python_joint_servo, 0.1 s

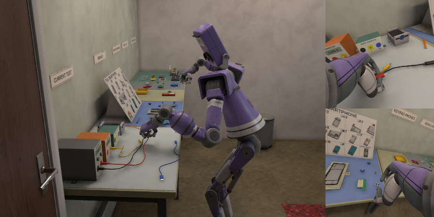R joints 133 98 -98 117 -93 62 -144, 431 -389 1102, 5 29 -95, 98 -18 0, 12, tips 17 28 107, 17 66 108, 6 43 74, -10 40 66. L joints 10 39 42 118 55 -86 19, 384 445 968, 10 -28 -95, -93 -38 1, 2, tips 18 -34 106, 19 -57 108, 7 -45 63, -10 -43 57. Torso joints 463. Base. Camera -331 1984 1667, 36 -89 -29, -93 -37 -2
right.servo_j([2.318, 1.718, -1.711, 2.040, -1.616, 1.087, -2.518])
right.gripper.move(0.012)
right.move_thumb(0.017, 0.028, 0.107)
right.move_index(0.017, 0.066, 0.108)
right.move_middle(0.006, 0.043, 0.074)
right.move_ring(-0.010, 0.040, 0.066)
left.servo_j([0.170, 0.677, 0.736, 2.064, 0.955, -1.508, 0.327])
left.gripper.move(0.002)
left.move_thumb(0.018, -0.034, 0.106)
left.move_index(0.019, -0.057, 0.108)
left.move_middle(0.007, -0.045, 0.063)
left.move_ring(-0.010, -0.043, 0.057)
torso.move(0.463)
base.move(0.000, 0.000, 0.000)

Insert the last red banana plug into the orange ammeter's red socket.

right.gripper.move(0.011)
right.move_thumb(0.017, 0.028, 0.106)
right.move_index(0.017, 0.066, 0.107)
right.move_middle(0.007, 0.043, 0.074)
right.move_ring(-0.010, 0.041, 0.066)
left.servo_j([0.210, 0.707, 0.748, 2.053, 0.869, -1.547, 0.476])
left.gripper.move(0.000)
left.move_thumb(0.018, -0.036, 0.105)
left.move_index(0.019, -0.053, 0.106)
left.move_middle(0.007, -0.045, 0.065)
